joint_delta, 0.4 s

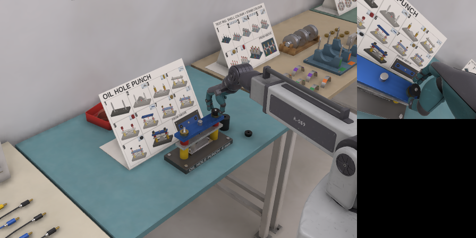R joints 22 86 60 4 -50 -6, 657 -217 977, -1 0 -100, 96 -29 -1, 40, tips 12 21 121, 24 75 123, 7 77 123, -8 28 70, -17 31 62. Torso joints 717. Base. Camera -89 909 1858, 52 -64 -57, -77 -64 0

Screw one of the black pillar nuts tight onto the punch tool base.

R552500523724421107497t502501500i500498500m500497500r499503508l500501508 B500500500
